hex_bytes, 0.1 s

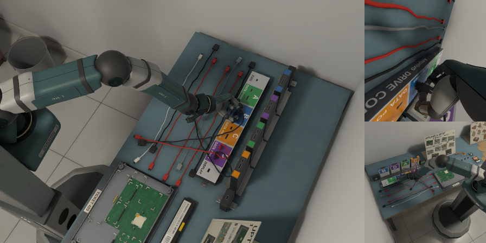R 116 1380 705, 74 53 -41, 40 15 90, 9, tips 17 30 107, 18 62 109, 6 45 62. Base. Camera 1431, -7 89 45, 100 7 0

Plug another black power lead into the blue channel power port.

80B809806800800800FFF800800800800800800800800800800800800
